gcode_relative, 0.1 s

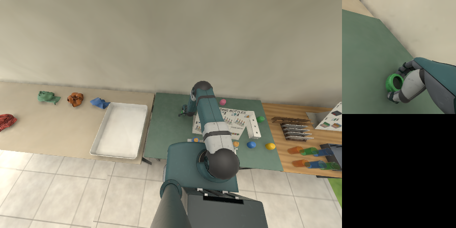R 573 94 16, 0 0 -100, 99 15 0, 51, tips 15 14 124, 24 81 126, 7 81 125. Base. Camera 4 179 1037, 46 4 -88, 9 -100 0

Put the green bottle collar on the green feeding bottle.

G91 G1 X0.0 Y0.0 Z0.0 A0.0 B0.0 C0.0 S36.3
